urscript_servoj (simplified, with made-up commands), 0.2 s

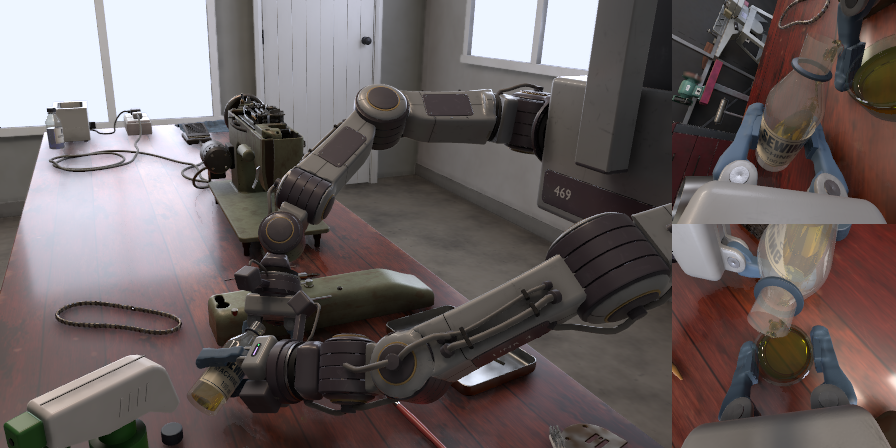R joints 96 20 52 66 17 -23 93, 549 -75 25, 30 56 -77, 88 -47 0, 54. L joints 84 0 34 40 -26 -3 58, 619 -31 58, 63 -71 -32, -47 -2 -88, 39. Torso joints 378. Camera 723 584 468, -35 -87 -34, -93 37 1
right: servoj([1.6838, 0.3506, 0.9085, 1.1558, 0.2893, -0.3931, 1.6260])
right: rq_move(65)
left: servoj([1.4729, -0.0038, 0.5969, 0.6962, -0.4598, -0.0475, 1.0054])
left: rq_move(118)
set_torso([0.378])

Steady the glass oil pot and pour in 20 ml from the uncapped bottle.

right: rq_move(83)
left: servoj([1.4748, 0.0300, 0.6582, 0.6943, -0.4479, -0.1289, 1.1097])
left: rq_move(134)
